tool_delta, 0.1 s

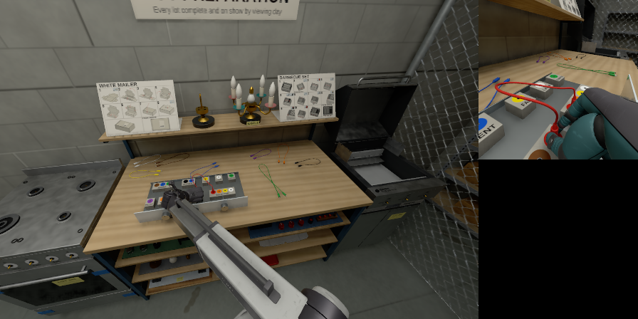R -247 775 674, -12 82 56, 93 -10 36, 0, tips 20 44 120, 16 63 122, 7 33 70, -8 29 64, -17 31 57. Base. Camera 826, 0 61 79, 100 0 0

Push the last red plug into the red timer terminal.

R498499505501499500500t501524486i506469488m500500500r500500499l501500501 B500500500
